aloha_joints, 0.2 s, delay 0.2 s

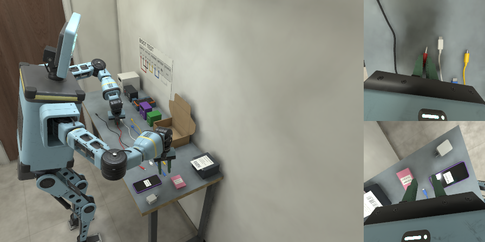R joints 96 74 -85 102 75 -95 134, 421 -501 966, -7 -26 -96, -96 27 0, 36. L joints 108 21 -120 111 75 -82 169, 394 147 865, 9 33 -94, 97 -25 1, 9. Torso joints 477. Base. Camera -29 -1261 1907, 47 67 -57, 85 -53 7
[1.884, 0.371, -2.096, 1.939, 1.309, -1.423, 2.952, 0.08, 1.670, 1.299, -1.490, 1.785, 1.301, -1.664, 2.330, 0.33, 0.477, 0.000, 0.000, 0.000]

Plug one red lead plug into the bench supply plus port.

[1.987, 0.494, -2.071, 2.070, 1.335, -1.462, 2.848, 0.00, 1.670, 1.298, -1.490, 1.786, 1.301, -1.665, 2.332, 0.33, 0.477, 0.000, 0.000, 0.000]
